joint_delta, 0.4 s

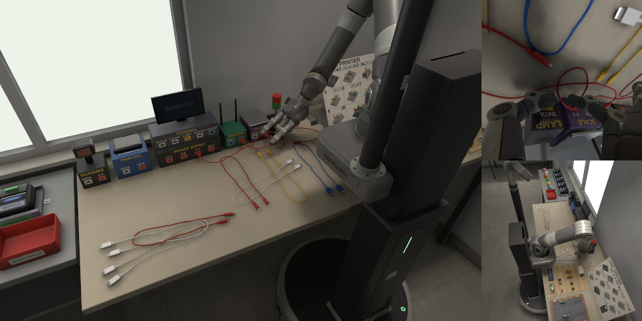R joints 33 41 33 136 -51 -3 -68, 475 92 43, 21 36 -91, -40 88 26, 19, tips 0 -22 157, 30 123 157, 0 20 159, -30 123 157. Torso joints 796. Base. Camera -501 703 816, 72 -30 -63, -40 -91 -2

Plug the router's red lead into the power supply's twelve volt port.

R407504408497549412505498t500500499i500494506m500498500r500492507 B500500500
